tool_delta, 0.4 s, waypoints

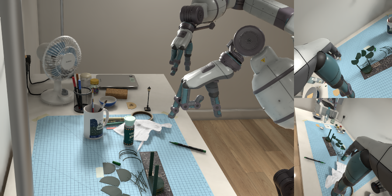R 181 540 1466, 1 98 -17, -53 -14 -83, 83, tips 21 -14 152, 22 125 154, 8 54 93. L 176 485 963, 0 100 0, 98 0 18, 83, tips 21 14 152, 22 -126 154, 8 -54 93. Camera 1555, 3 42 91, 100 -8 0

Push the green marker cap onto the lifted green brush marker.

R498502498501498498501t500500500i500504498m500500500 L500500500500500500501t500500500i500496498m500500500
